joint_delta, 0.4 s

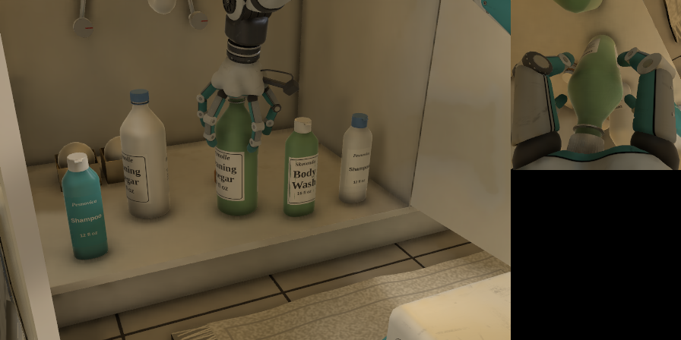R joints -9 50 64 0 55 -72, 780 115 295, 19 3 -98, 15 99 6, 107, tips 0 -62 146, 59 -19 147, 36 50 146, -36 50 146, -59 -19 147. Torso joints 6. Camera -116 456 657, 83 -36 -42, -39 -92 1

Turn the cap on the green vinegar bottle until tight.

R500606309497695340503t500499500i501499500m501501500r499501500l500500500
